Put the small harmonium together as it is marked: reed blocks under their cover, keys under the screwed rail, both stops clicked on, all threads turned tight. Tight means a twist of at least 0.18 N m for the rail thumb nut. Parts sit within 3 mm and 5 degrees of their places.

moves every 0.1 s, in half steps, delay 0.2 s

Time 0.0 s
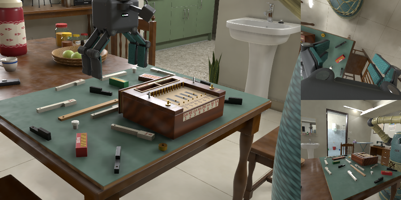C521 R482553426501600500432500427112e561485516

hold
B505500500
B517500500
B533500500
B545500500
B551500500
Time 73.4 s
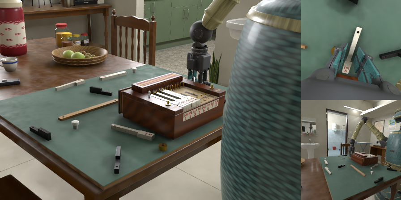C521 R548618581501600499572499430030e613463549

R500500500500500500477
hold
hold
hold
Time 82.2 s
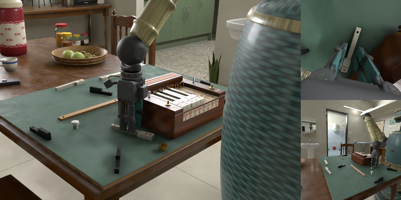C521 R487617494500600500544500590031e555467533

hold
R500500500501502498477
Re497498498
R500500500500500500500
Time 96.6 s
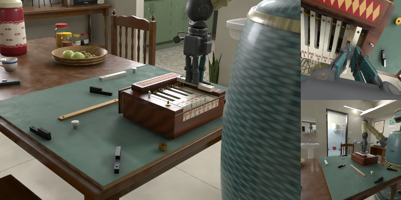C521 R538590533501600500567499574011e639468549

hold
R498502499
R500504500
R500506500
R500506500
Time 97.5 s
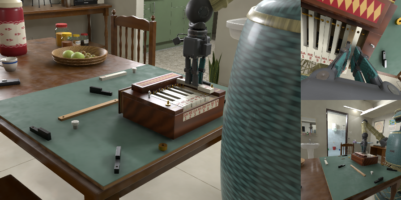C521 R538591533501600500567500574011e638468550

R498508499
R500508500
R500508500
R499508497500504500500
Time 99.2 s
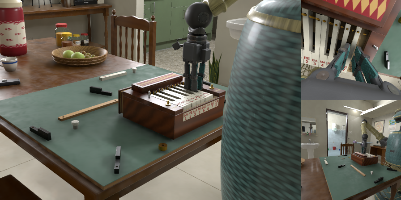C521 R538595533501600500568499573017e635469551

R495444504500506500500
R486428517500510500524
R463438547500518500500
R440464575500526500500
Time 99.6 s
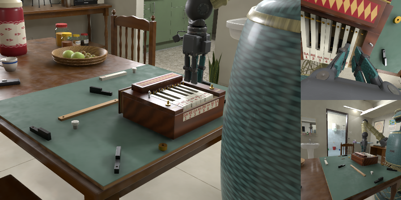C521 R538587533501600500571500571017e638467549

R423496593500536500500
R421518597500542500500
R423528598502544501500
R423530598502544501500
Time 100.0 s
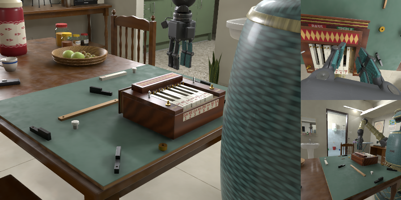C521 R524581550501600499584500554041e632465548

R423528598502546501500
R423528598502546501500
R420528598503546502500
R420530598503546502500
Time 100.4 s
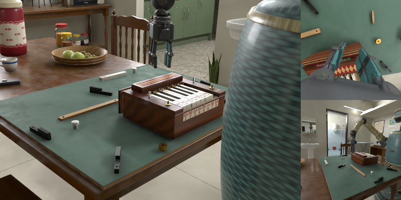C521 R510586568501600498596499527041e613468553

R423530598502546501500e404534512
R423528598502546501500
R421528597503544502500
R421530597503544502500
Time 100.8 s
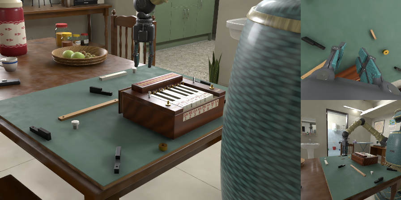C521 R492593592501600498599499489041e592475557

R423530598503546502500
R421528597503546502500
R422530595503542502500e416596520
R426532593502538501500e418608516
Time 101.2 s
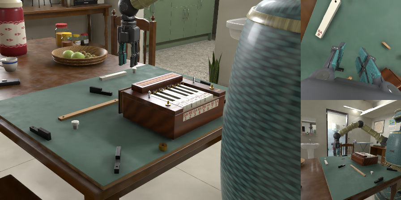C521 R475599613500600499590499457041e572488560

R435536582502532501500e424608511
R447536564504524500500e440602509
R468532539504514500500e463574505
R485526519
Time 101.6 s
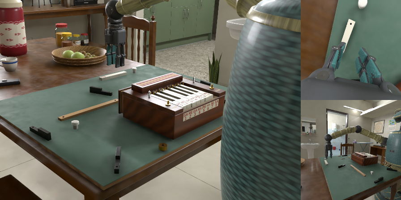C521 R460606631500600499576499435041e554510563

R494514506
hold
hold
hold
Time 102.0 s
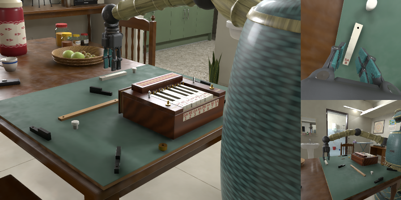C521 R457611635500600500573500432041e549521563

hold
hold
R505506503498502499500
R509516508498504499500
R510530511498504499500
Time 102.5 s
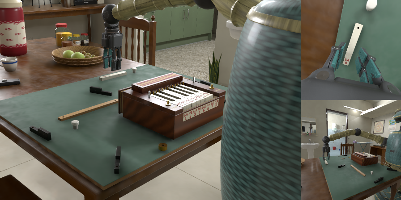C521 R457611635500600500573500432041e549521563

R506538509
R502530504500502500500
R500516500
hold
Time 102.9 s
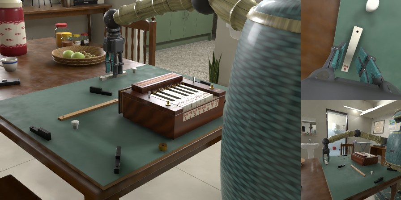C521 R459617637501600499572499430041e548525564

hold
R500500500500500500474
hold
hold
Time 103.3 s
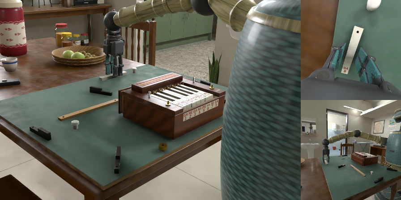C521 R459619637501600499571499430041e548527565

hold
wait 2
R500486500
R501468498500500500504
R502442497
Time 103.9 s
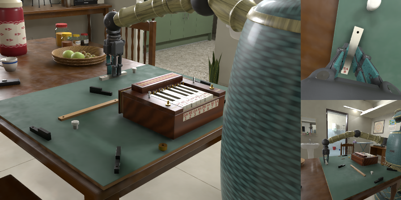C521 R459619637501600499571499430021e548527565

R508424488500498500500
R528422463500494500500
R551436435500490500500
R570450417498478499500e596388498
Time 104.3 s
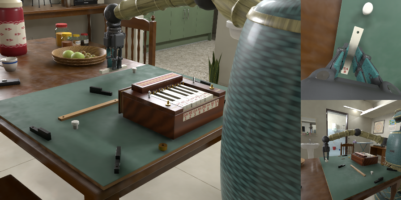C521 R460608637501600499572499430021e551520564

R577464409498466499500
R579472403498456499500
R579474403497450498500
R579474403497448498500
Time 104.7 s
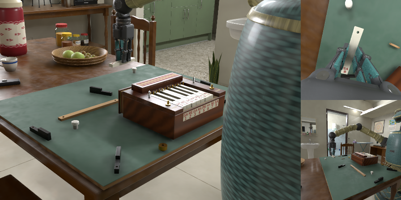C521 R473597621500600500582500442021e570497564

R580474402499446497500
R580474402499446497500
R580472402497446498500
R579474403497448498500
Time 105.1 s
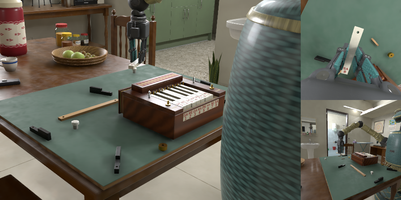C521 R487592603500600500596500472021e593484563

R579474403497446498500
R577474402498446499500
R577474402499446497500
R577474402499446497500
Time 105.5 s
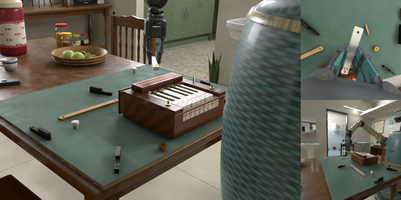C521 R504586582500600501599500511021e615478561

R577472402497448498500
R579474403497452498500
R579476403498456496500
R575490406499468497500
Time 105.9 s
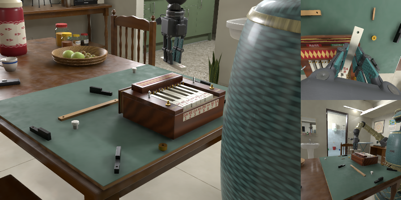C521 R523579559500600501585500553021e635478558

R569510411498480499500
R547542442497490498500
R520566477
R502562497
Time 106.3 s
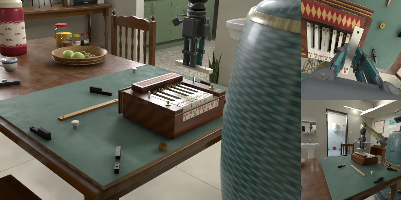C521 R537577541500600501570499571021e651480555

R499540497500500500500
R501516498
hold
hold
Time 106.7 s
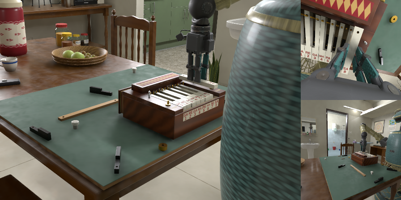C521 R541589536501600500568499573021e649483558

hold
hold
R500502500
R500506500
